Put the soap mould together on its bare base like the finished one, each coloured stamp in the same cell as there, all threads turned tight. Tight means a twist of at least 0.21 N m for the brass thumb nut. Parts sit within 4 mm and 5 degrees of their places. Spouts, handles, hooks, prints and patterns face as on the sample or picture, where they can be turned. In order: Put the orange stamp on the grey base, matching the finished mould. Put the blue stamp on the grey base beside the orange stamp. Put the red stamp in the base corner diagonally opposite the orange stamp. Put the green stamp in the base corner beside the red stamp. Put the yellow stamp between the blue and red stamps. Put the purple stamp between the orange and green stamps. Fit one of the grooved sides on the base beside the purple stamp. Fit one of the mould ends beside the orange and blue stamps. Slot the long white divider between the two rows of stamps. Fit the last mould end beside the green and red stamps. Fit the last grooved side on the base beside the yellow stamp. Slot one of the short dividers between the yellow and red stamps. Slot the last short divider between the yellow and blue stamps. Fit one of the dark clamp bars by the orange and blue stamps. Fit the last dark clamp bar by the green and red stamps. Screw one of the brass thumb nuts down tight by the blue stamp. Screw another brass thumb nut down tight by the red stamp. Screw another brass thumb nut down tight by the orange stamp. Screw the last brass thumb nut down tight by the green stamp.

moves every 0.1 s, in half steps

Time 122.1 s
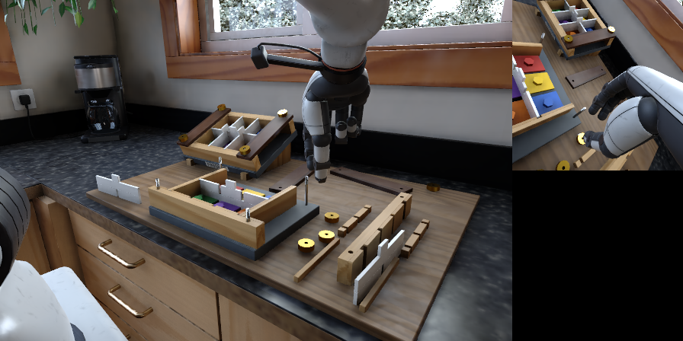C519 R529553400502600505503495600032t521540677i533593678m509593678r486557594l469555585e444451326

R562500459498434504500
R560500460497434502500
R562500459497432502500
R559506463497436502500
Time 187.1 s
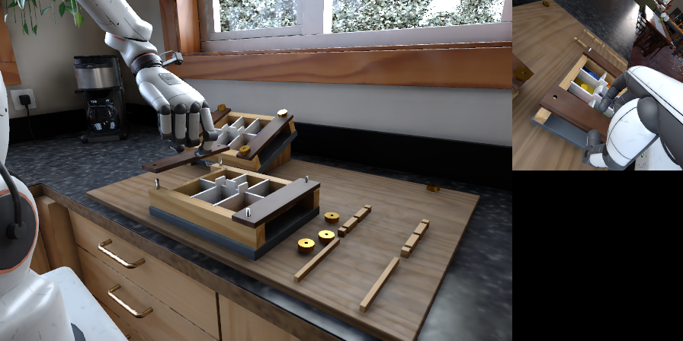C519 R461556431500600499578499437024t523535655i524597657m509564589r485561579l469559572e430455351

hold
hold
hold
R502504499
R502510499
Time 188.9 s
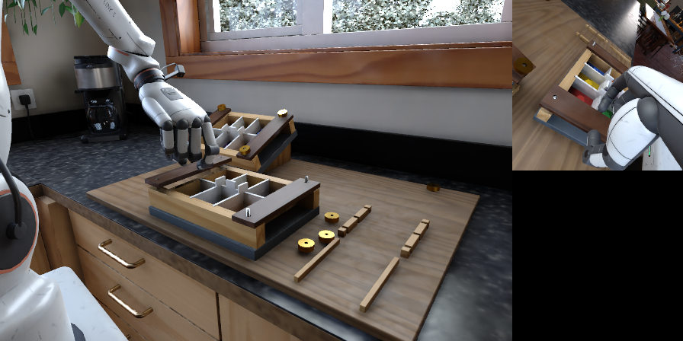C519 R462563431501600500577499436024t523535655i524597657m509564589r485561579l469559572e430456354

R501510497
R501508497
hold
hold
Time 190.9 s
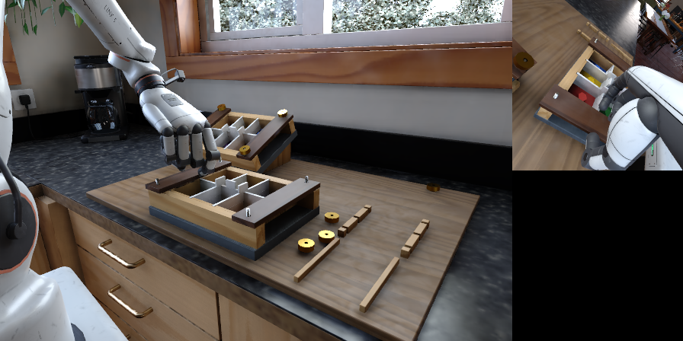C519 R462566431500600500577500436030t523531656i523602658m509561603r486558589l469556580e430457355

R502488499r500499507l501499506
R502478496503498501500t500503498i500497498m500500502
R511462491502494499500t501505498i501495498
R525454487500488500500
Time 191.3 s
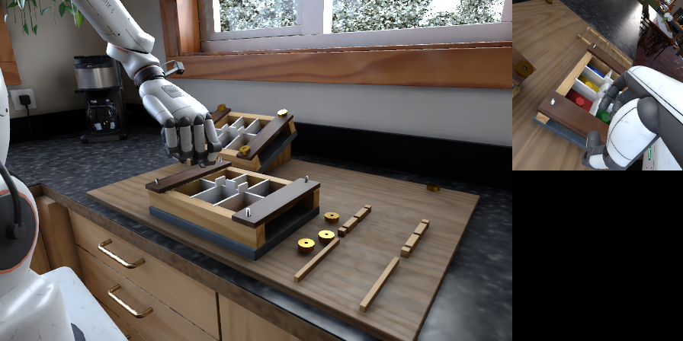C519 R463560430501600501579500439025t523534655i524599656m509562606r486557594l470555584e430455352

R544464480500476500500i501495500
R563484473500464500500t500503500i500495500
R581496464500454500500i500499500
R597502459499446498500t501509498i501494498m500500497r500501497l501501498
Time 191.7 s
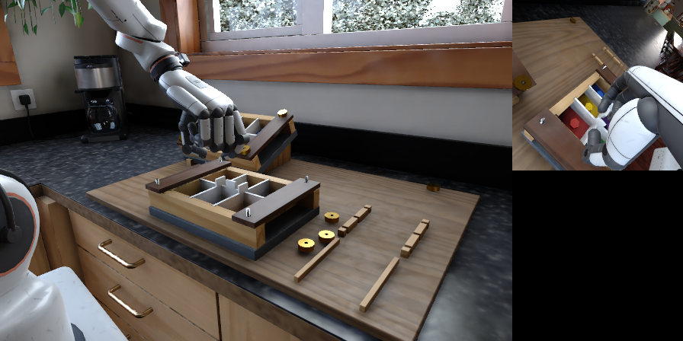C519 R478557424499600500594501465020t524537655i524595656m509562606r486557594l470555584e431452339

R604504455501440497500t500503500i500499500m500501500r501500500l501500500
R604504455501440497500t501504498i501494498m500500498r500500499l500500499
R604502455501440497500t500498501i500502501m500500502r500500502l500500501
R604502455501442497500t500502499i500497499m500500499r500500499
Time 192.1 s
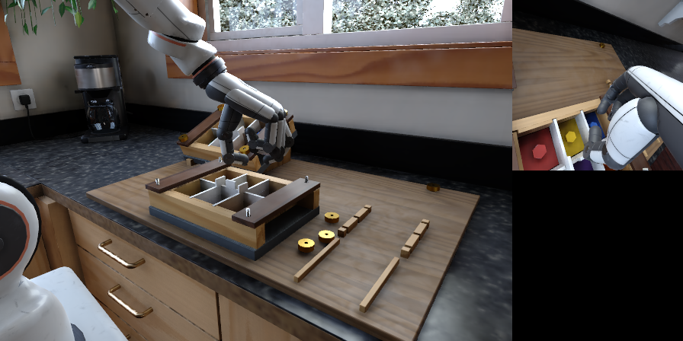C519 R500559415498600499600502510014t524541654i525592655m509562605r486557593l470555584e430449323

R592502459502448496500t500498501i499503501m500500502r500500501
R581504464502454496500m500500501
R570502468502460496500t500498501
R561502474502468496500
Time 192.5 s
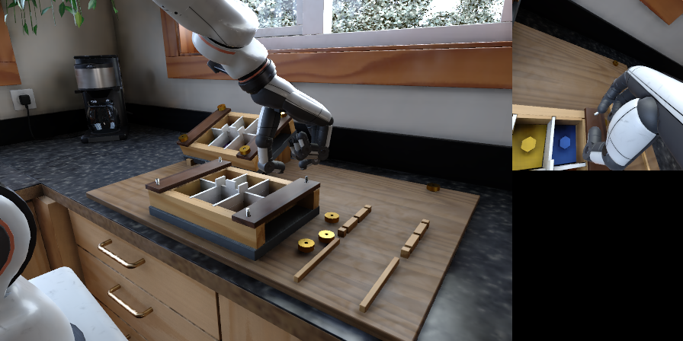C519 R517559408498600500591502542016t524540654i524594656m509562606r486557594l470556584e429449319

R548504479501476497500
R544506480501476497500
R542504481502476499500
R542512481502478499500
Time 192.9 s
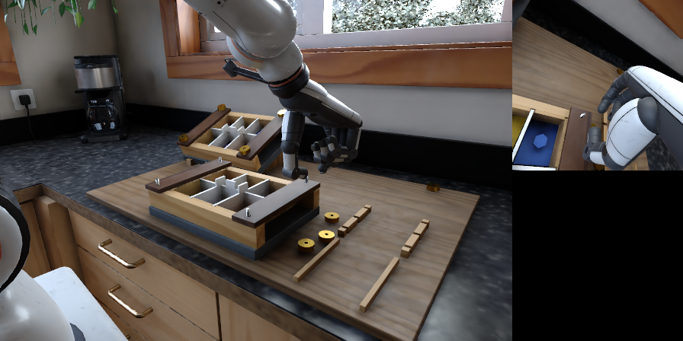C519 R526561404498600500581501558017t524540654i524594656m509562606r486557594l470556584e431449322

R541526482502478499500
R539534483502480499500
R531544485501484497500
R520556490501488497500
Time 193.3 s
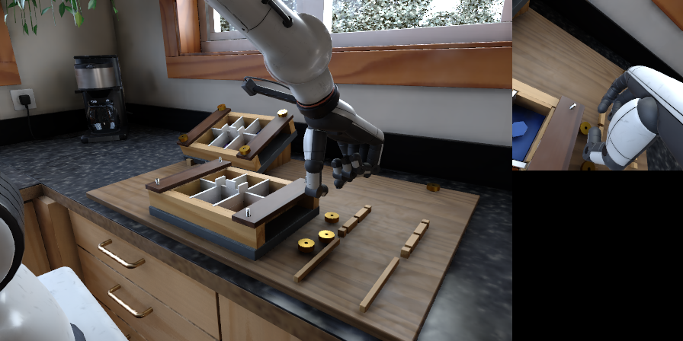C519 R534569401499600500573501569017t524540654i524594656m509562606r486557594l470556584e439450326

R508552495
R502538496
R499518498
R497506499500500500500
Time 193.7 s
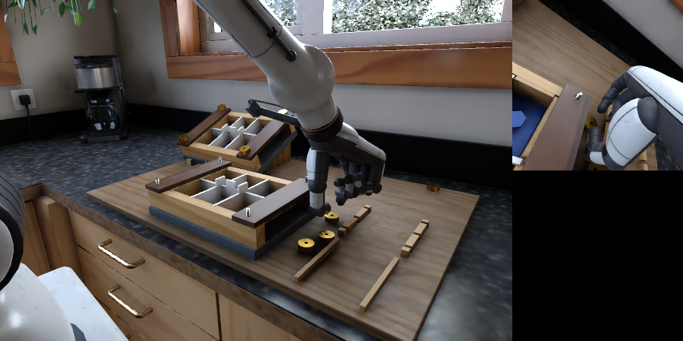C519 R535577401499600500572501570017t524540654i524594656m509562606r486557594l470556584e444451329

R499498498
hold
R499498498
R497504499
R500512500
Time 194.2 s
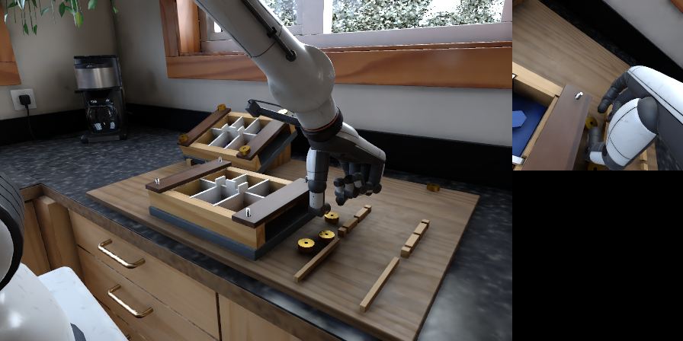C519 R535577401499600500572501570017t524540654i524594656m509562606r486557594l470556584e444451329

R500520500
R499524498
R499522498
R499516498
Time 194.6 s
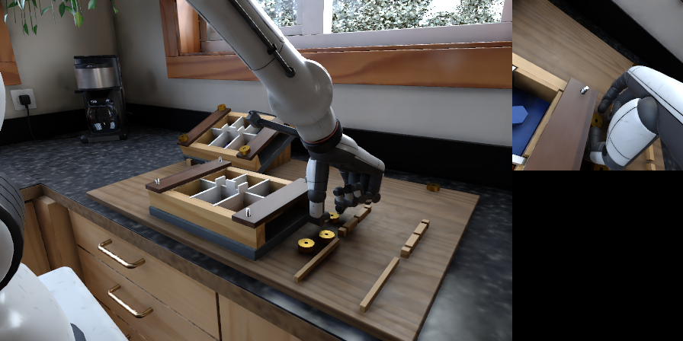C519 R535582401499600500572501570017t524540654i524594656m509562606r486557594l470556584e447452331

R499508498
R499502498t500502500
Rt500506500i500496500
hold
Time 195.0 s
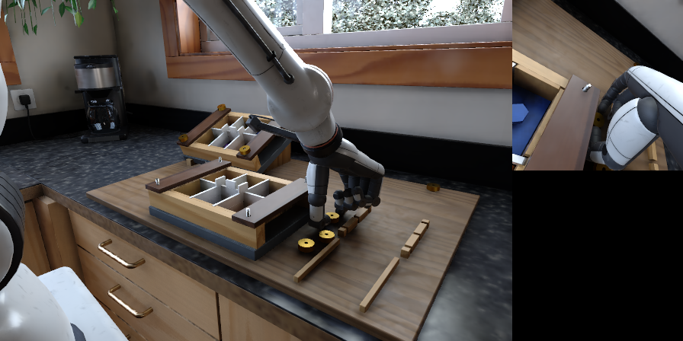C519 R535583401499600500572501570014t524542654i524593656m509562606r486557594l470556584e448452331

Ri500496500
Ri500496500
Rt500497500i500499500
Rt501504497i501493497m500500497r500500497l500500498
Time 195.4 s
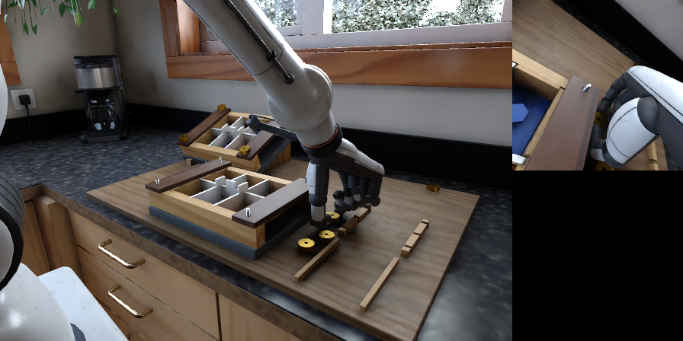C519 R535583401499600500572501570010t524545655i525590657m509562605r486557594l470556584e448452331

Rt501512494i502487494m500499495r500500496l501500496
Rt502516493i503484492r500500496
R499492498m500500495r500500496l501501496
R499482498t502516494i503484493m500500495r500500496l501501496
